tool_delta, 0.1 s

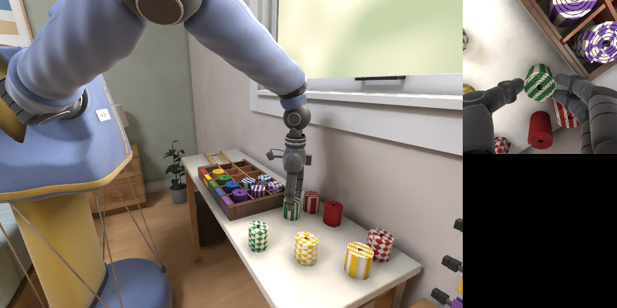R 185 366 635, 0 100 0, 37 0 93, 47, tips 0 -36 177, 15 33 178, -15 32 178. Base. Camera 434, -1 31 95, 100 3 0

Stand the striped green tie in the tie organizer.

R500500499500500500483t500512497i500492499m500495499 B500500500
